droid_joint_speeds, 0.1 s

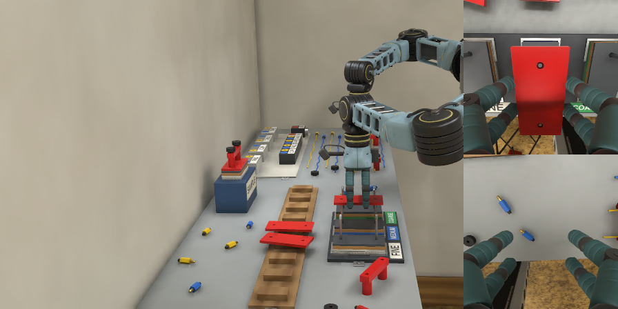R joints 108 65 -112 127 -88 81 -27, 384 -226 133, 0 0 -100, -4 -100 0, 61, tips 19 -38 131, 19 39 131, -19 38 131, -19 -39 131. L joints 67 57 -75 123 -103 93 -26, 391 186 99, 0 0 -100, -1 -100 0, 50, tips 19 33 131, 19 -34 131, -19 -34 131, -19 33 131. Torso joints 740. Base. Camera 386 1715 596, 19 -95 -24, -98 -18 -6

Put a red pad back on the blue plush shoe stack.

[0.00, 0.00, 0.00, 0.00, 0.00, 0.00, 0.00, 0.46, 0.000, 0.000, 0.000, 0.000, 0.000, 0.000, 0.000, 0.000, 0.000, 0.000, 0.000, 0.000, -0.04, 0.00, -0.03, -0.02, -0.05, -0.04, -0.01, 0.68, 0.000, 0.000, 0.000, 0.000, 0.000, 0.000, 0.000, 0.000, 0.000, 0.000, 0.000, 0.000, 0.000, 0.000, 0.000, 0.00]
